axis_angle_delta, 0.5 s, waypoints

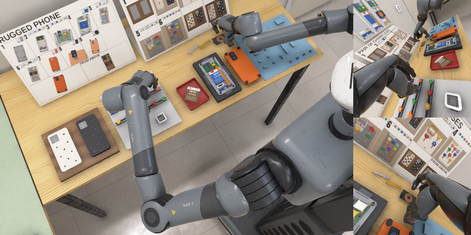R 597 -171 46, 1 0 -100, 99 -16 1, 27, tips 18 16 108, 27 77 109, 6 44 75, -13 40 67. L 560 211 104, 4 -18 -98, -49 86 -17, 21, tips 17 -28 123, 25 -66 125, 6 -65 125, -14 -66 121. Base. Camera 62 438 1147, 32 -21 -93, -61 -79 -3

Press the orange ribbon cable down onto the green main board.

right position: 1.8 -1.4 -2.2; rotation: -0.01 0.00 -1.00 8.8; gripper: 2.8; thumb: 0.0 0.0 0.0; index: 0.0 0.0 0.0; middle: 0.0 0.0 0.0; ring: 0.0 0.1 0.0
left position: 0.0 0.0 0.0; rotation: -0.09 -0.15 0.98 0.5; gripper: 2.1; thumb: 0.0 0.0 0.0; index: 0.0 0.0 0.0; middle: 0.0 0.0 0.0; ring: 0.0 0.0 0.0
base: 0.0 0.0 0.0
